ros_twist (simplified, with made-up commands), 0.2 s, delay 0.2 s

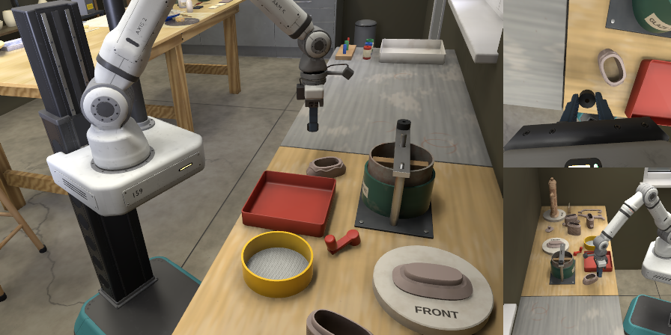R 385 407 117, 1 0 -100, 59 -81 0, 31. Base. Camera 960 -452 594, -60 62 -51, 75 66 -6

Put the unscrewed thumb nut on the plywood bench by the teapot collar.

twist: {linear: {x: -0.008, y: -0.002, z: -0.153}, angular: {x: 0.02, y: -0.01, z: -1.06}}
gripper: {position: 0.021}
cmd_vel: {linear: {x: 0.000, y: 0.000}, angular: {z: 0.00}}
